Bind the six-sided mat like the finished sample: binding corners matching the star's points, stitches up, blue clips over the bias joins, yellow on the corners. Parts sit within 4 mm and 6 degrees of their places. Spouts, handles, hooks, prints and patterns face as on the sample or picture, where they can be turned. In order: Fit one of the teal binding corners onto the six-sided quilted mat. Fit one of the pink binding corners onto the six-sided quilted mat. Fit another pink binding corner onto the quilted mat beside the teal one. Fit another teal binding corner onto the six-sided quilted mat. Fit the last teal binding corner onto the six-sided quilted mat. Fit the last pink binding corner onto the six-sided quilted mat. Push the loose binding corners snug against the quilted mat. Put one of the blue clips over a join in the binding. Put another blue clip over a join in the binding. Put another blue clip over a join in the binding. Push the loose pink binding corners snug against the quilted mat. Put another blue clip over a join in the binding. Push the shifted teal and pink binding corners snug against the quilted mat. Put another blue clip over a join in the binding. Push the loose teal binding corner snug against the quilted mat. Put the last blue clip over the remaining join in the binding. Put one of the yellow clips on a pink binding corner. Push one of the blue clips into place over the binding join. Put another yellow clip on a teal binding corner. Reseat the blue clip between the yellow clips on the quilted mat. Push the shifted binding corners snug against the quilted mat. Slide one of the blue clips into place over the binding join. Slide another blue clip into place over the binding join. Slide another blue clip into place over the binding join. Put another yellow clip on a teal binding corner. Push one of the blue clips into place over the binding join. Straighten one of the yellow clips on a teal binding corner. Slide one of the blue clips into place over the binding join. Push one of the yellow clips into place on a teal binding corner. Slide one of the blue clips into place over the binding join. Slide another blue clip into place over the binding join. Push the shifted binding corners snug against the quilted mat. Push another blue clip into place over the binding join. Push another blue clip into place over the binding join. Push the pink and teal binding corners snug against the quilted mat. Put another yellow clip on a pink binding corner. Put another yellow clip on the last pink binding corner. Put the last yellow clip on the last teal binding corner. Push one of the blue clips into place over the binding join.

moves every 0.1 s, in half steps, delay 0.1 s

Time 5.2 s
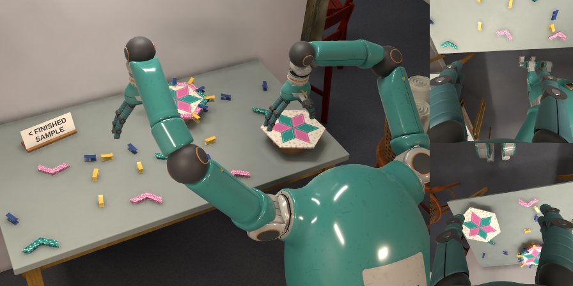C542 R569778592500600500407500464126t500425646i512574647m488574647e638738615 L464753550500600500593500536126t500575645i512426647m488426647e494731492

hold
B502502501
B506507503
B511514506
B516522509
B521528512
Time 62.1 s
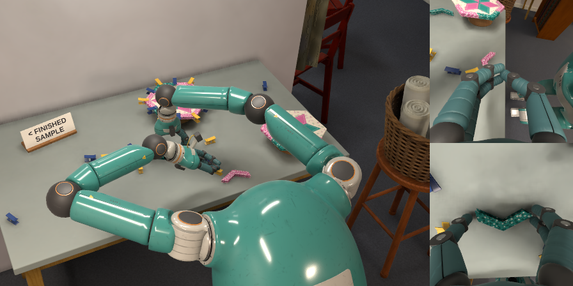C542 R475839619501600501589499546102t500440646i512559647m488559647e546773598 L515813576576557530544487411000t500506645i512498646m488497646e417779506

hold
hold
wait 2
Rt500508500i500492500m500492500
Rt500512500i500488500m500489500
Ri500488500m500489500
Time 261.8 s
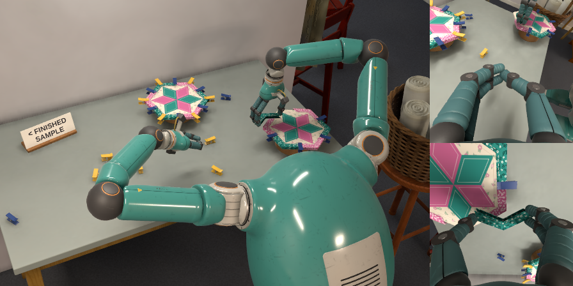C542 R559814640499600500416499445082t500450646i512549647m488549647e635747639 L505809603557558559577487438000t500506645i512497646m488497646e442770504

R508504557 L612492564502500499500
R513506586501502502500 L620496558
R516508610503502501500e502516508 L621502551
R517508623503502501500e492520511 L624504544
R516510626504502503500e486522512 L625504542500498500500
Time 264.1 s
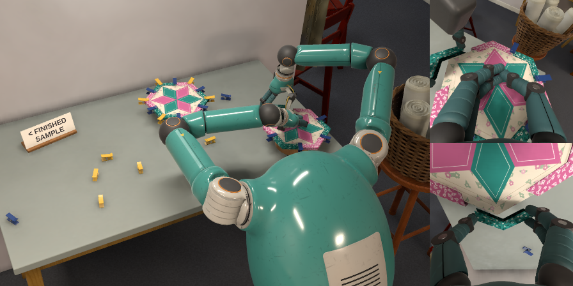C542 R570825666496600508413500451082t500450646i512549647m488549647e644755641 L588818640557557559578487438000t500506645i512497646m488497646e482791588

hold
hold
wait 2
R498500496503498501500 L500512500
R498498492504498503500 L498524501
R500498491 L498526501
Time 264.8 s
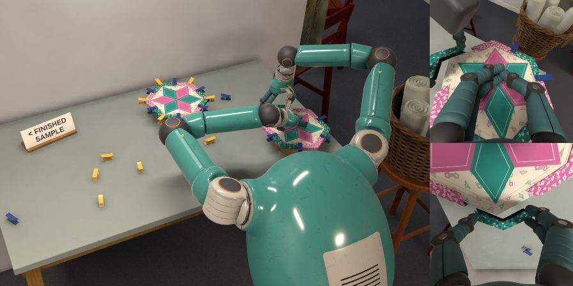C542 R570825665495599509413500451082t500450646i512549647m488549647e644755641 L588820641557557559578487439000t500506645i512497646m488497646e482793588

R501500490 L500518500
R501500486
R499500482 L501512497
L501498497
R500500496 L501484497e502476504
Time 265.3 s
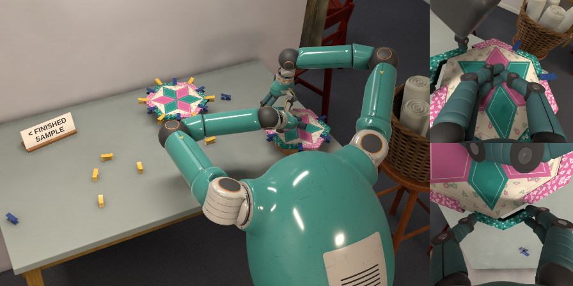C542 R570825662495599509413500451082t500450646i512549647m488549647e645755640 L588821641557557560578487438000t500506645i512497646m488497646e482794588

L500482500
L500488500
hold
hold
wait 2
Rt500494500i500507500m500505500
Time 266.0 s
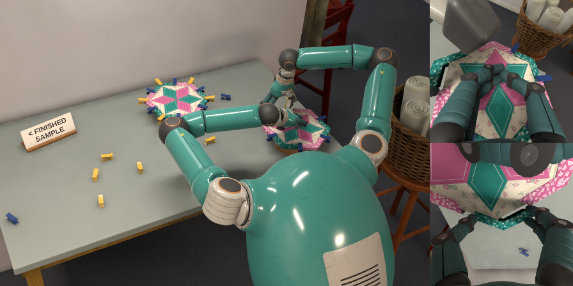C542 R570825662495599509413500451082t500450646i512549647m488549647e645755640 L588818640557557559578487438000t500506645i512497646m488497646e482791588

Rt500492499i500507499m500507499
Rt500491498i500507499m500507499
Rt500494499i500507499
Rt500498500i500504500m500500501
Rt500501501i500502500m500498501
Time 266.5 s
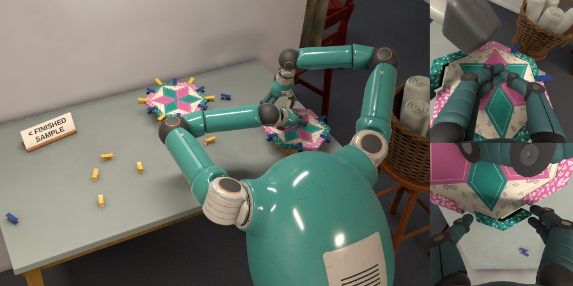C542 R570825662495599509413500451099t500441645i512558646m488556646e645755640 L588818640557557559578487438000t500506645i512497646m488497646e482791588

Rt500501501i500501501m500497501
Rt500500501i500501501
hold
Rt500498500i500502500
Rt500497500i500503500
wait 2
Rt500498500
Rt500498500
Rt500498500
Rt500498500
R498500501500498500500t500499500
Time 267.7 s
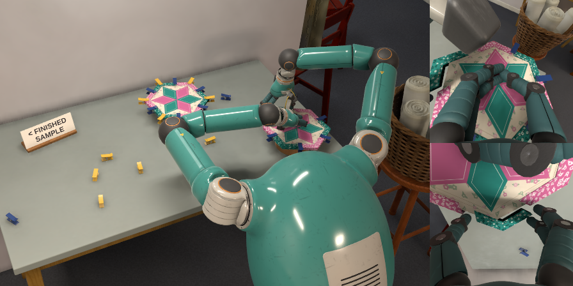C542 R570825662495599509413500451104t500437646i512562647m488553647e645755640 L588818640557557559578487438000t500506645i512497646m488497646e482791588

R490502507502486499500
R479504516502474499500e476500506
R476504518502478499500e473498505
R479500516502490499500
R488500520
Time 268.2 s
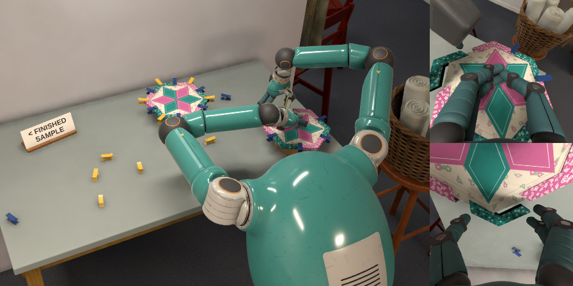C542 R566825665494599510421501439105t500436646i512562647m488553647e641755641 L588818641557557559578487439000t500506645i512497646m488497646e482791588

R495500528 L500500500
R508500541 L500510500
R522500554 L499522498
R533500553 L499524498
R536500542500500500500 L500518500
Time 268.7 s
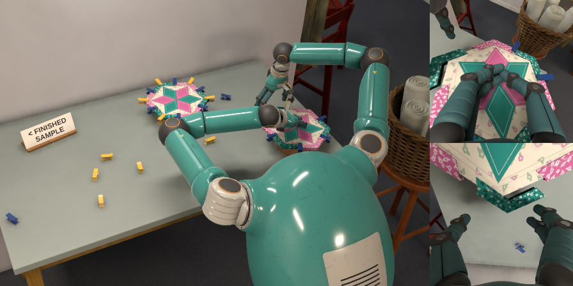C542 R568825675495599510421502439105t500436646i512562647m488553647e641757642 L588821640557557560578487438000t500506645i512497646m488497646e482793588

R534500525 L502516499
R531502511e523494492
R525502500e521496493
R521500498e519498494
R519502494
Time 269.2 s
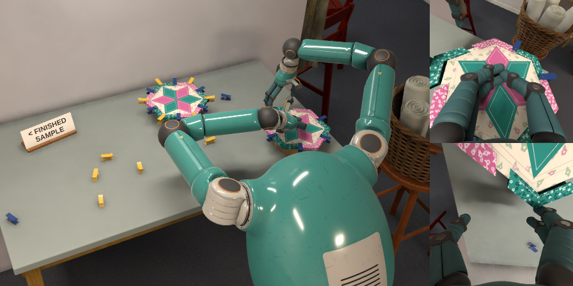C542 R576825679495599510421502439105t500436646i512562647m488553647e647758641 L588821641557556560578487438000t500506645i512497646m488498645e482794588

R516500491
R513500491
R512500489
R510500490
Lm500497502
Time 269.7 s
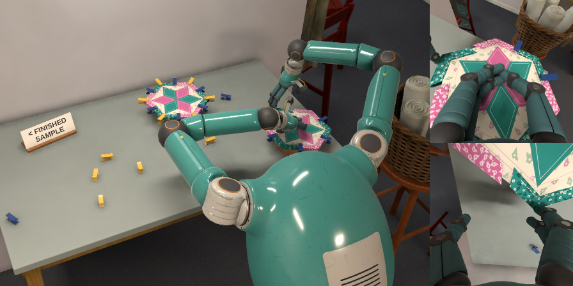C542 R579825678494599510420502440105t500436646i512563647m488553647e650758640 L588821640557556560577487438000t500507645i512497646m488501644e482794588

R499502498 L498498501
R494502501 L496482502t500498499
R494500501 L497480504t500499499
L500488500
R498500501
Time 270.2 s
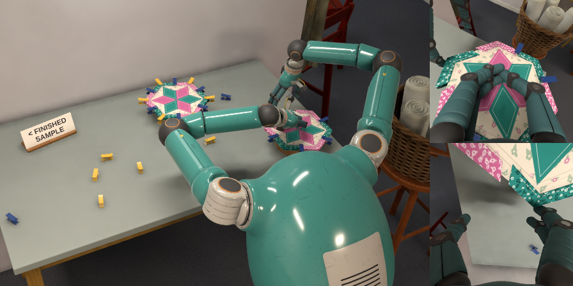C542 R579825678495599510421502439105t500436646i512563647m488553647e649758640 L588819640557557559578487439000t500506645i512498646m488497646e482792588

hold
Lt500499500i500501500
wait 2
L504506498m500501500
L506512494
R505502497 L507514492
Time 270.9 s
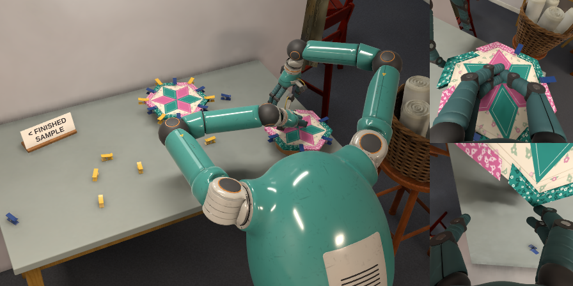C542 R578825678495599510421502439105t500436646i512563647m488553647e649758640 L588819640557557559578487438000t500506645i512498646m488497646e482793588

R509500495 L505514493e505504502
R512500493 L504514495t500498499
R515500494 L503514496
R515500494 L502516499
R512500496
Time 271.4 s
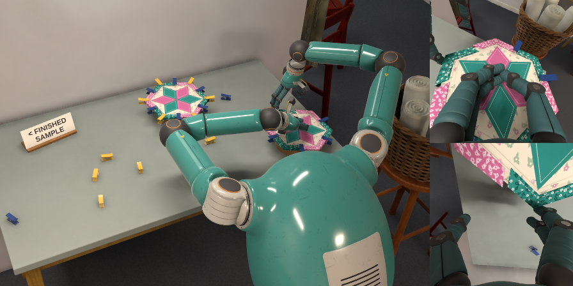C542 R581825676495599510421502439105t500436646i512563647m488553647e652758639 L589821639557556560578487438000t500506645i512498646m488498645e483794588

R506500499
L503512496
R496502502i500499500 L503496496
R492500507i500498500 L503482496
Ri500497500 L502480499
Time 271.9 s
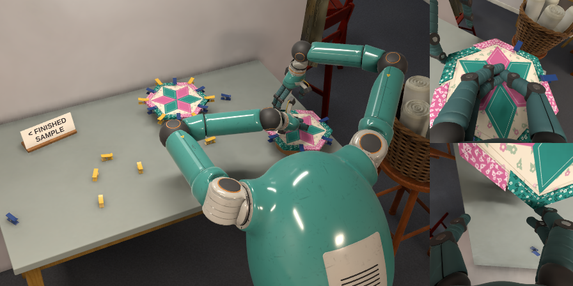C542 R582826676495599510421502439105t500436646i512563647m488553647e652758639 L589820639557557560578487439000t500506645i512498646m488498646e483793588

R496500502i500499500
Ri500501500
hold
hold
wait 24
R497492506t500507500i500495500m500496500 L495494491500504500500
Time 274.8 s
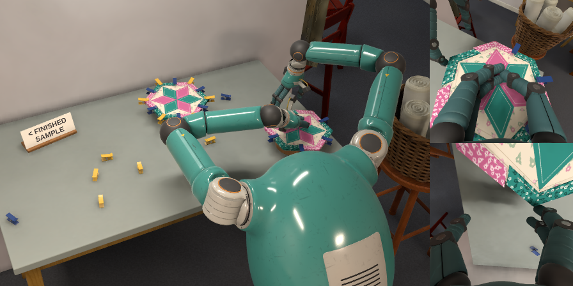C542 R581825677495599510421502439105t500436646i512562647m488553647e651758639 L589818639557557559578487438000t500506644i512498646m488497646e483792589

R492482511t500514500i500488500m500489500 L489486476498508501500
R487470509500498500500i500488500m500489500 L479478452499516503500e459468479
R476464506497496499500t500510500i500488500m500489500 L468474429497526504500
R448468512496492497500t500506500i500488500m500488500 L459478408496534502500
R417476520495486496500t500505500i500488500m500488500e406490519 L454482398497538499500
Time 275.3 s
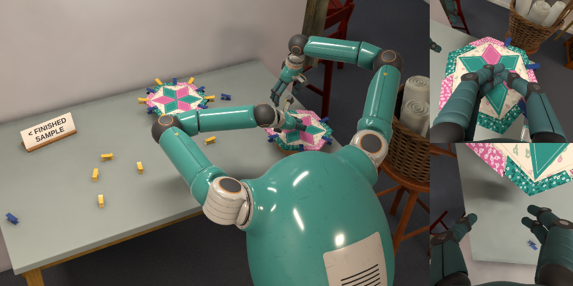C542 R578820679495599509422501438081t500449646i512551646m488543647e648757640 L585814629562559552570488430000t500506644i512498646m488497646e475786584

R395480525494482494500t500506500i500488500m500488500e374492518 L457494403499536498500
R383478527493480495500t500508500i500488500m500488500 L463500415501532497500
R391482525493480495500t500509500i500488500m500489500 L474506439501522497500
R408486523494484497500t500511500i500488500m500494500 L484508463501514497500
R436492516496490497500t500512500i500488500m500496500 L494506485
